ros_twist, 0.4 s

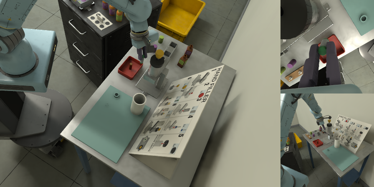R 591 -52 1006, 20 -28 -94, -82 -57 0, 12. Base. Camera 480 -621 1689, 13 50 -86, 99 -2 14

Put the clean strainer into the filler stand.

twist: {linear: {x: 0.178, y: 0.101, z: 0.008}, angular: {x: 0.01, y: 0.01, z: 0.34}}
gripper: {position: 0.007}
cmd_vel: {linear: {x: 0.000, y: 0.000}, angular: {z: 0.000}}
